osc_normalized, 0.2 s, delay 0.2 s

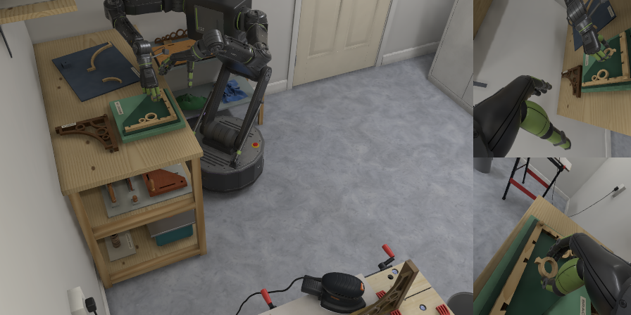R 480 -56 92, 0 0 -100, 65 76 0, 36, tips 15 21 124, 24 72 125, 7 72 125, -10 41 63, -22 40 57. L 612 196 361, 40 -13 -91, -1 99 -14, 96, tips 15 12 123, 21 -106 124, 4 -106 125, -13 -107 122, -28 -104 102. Base. Camera 1728 1132 1370, -61 -36 -71, -52 86 0

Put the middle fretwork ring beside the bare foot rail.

[-0.004, 0.000, -0.013, -0.005, 0.006, 0.009, 0.57, 0.006, 0.019, -0.006, 0.000, -0.013, -0.006, -0.006, -0.013, -0.007, 0.000, 0.000, -0.012, 0.005, 0.006, -0.006, 0.000, 0.000, 0.000, 0.000, 0.000, 0.000, -1.00, 0.000, 0.000, 0.000, 0.000, 0.000, 0.000, 0.000, 0.000, 0.000, 0.000, 0.000, 0.000, 0.000, 0.000, 0.000, 0.000, 0.000, 0.000]
